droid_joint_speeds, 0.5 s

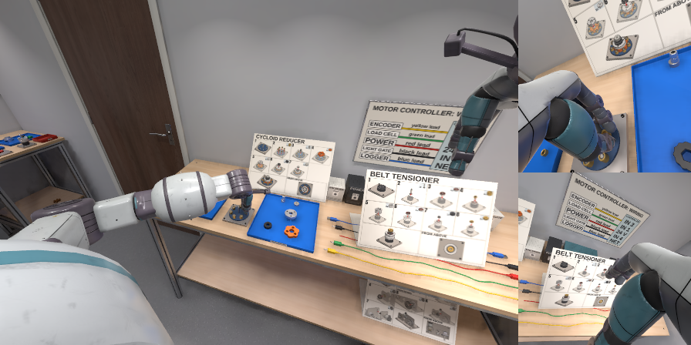R joints 99 21 -50 106 51 -115 60, 694 0 483, 0 0 -100, 100 0 0, 119, tips 21 -13 152, 30 130 154, 6 130 155. L joints 29 67 -21 110 28 -79 76, 627 551 57, 3 2 -100, -70 -72 -3, 2, tips 22 -47 153, 34 -67 154, 9 -71 154. Torso joints 518. Camera 155 59 664, 64 56 -53, 66 -75 0

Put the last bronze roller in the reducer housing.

[0.00, 0.00, 0.00, 0.00, 0.00, 0.00, 0.00, 0.00, 0.000, 0.000, 0.000, 0.000, 0.000, 0.000, 0.000, 0.000, 0.000, 0.00, -0.01, -0.01, -0.01, 0.00, 0.01, -0.01, 1.00, 0.000, 0.000, 0.000, 0.000, 0.000, 0.000, 0.000, 0.000, 0.000, 0.000]
